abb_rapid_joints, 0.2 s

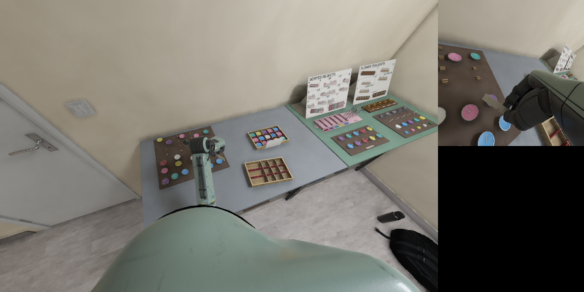R joints 11 11 118 -25 -97 31, 569 -171 941, 2 -3 -100, 60 -80 4, 0, tips 19 47 148, 30 63 150, 8 63 150, -13 51 67. Torso joints 661. Base. Head -20 52. Camera 101 -26 1635, 58 -21 -79, -34 -94 0
MoveAbsJ [11.2,10.6,118.0,-24.9,-96.7,31.4], vmax, fine, tool0;
g_MoveTo 0.0;
Set_thumb [19.4,46.6,147.9];
Set_index [30.5,62.8,149.8];
Set_middle [7.7,62.8,149.6];
Set_ring [-13.5,51.3,67.4];
Set_torso [661.5];
Set_base [0.0,0.0,0.0];
Set_head [-20.0,51.9];

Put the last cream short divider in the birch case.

MoveAbsJ [15.3,9.1,119.7,-28.1,-98.6,34.7], vmax, fine, tool0;
Set_thumb [21.3,58.8,143.6];
Set_index [29.0,56.9,147.5];
Set_middle [7.9,57.7,146.5];
Set_ring [-13.5,50.9,67.6];
Set_head [-19.9,52.0];
